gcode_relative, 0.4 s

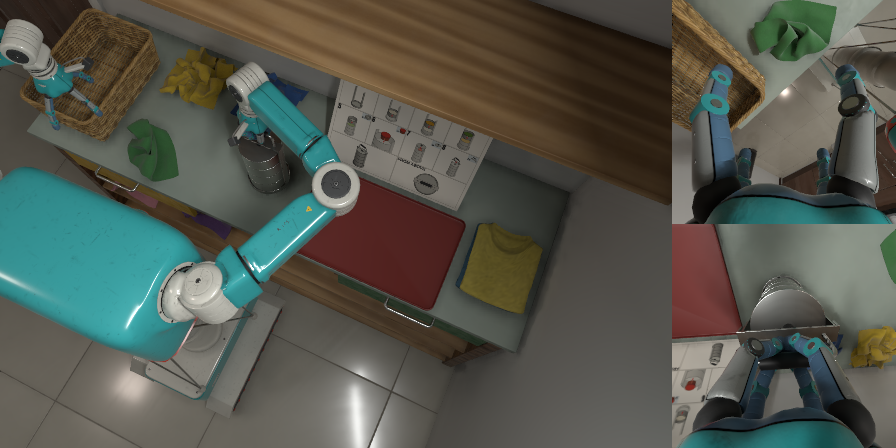R 456 -148 239, -1 4 -100, 76 65 2, 0, tips 0 -5 123, 6 0 122, 0 6 122, -6 0 123. L 339 298 275, -1 0 -100, 0 -100 0, 126, tips 0 73 123, 73 0 123, 0 -73 123, -73 0 123. Base. Camera -44 -583 1330, 31 14 -94, 40 -92 0

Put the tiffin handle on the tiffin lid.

T1 G91 G1 X0.4 Y-0.2 Z-7.4
T1 M100 (thumb) -1.0 -1.7 0.8
T1 M100 (ring) 2.1 3.0 -4.0
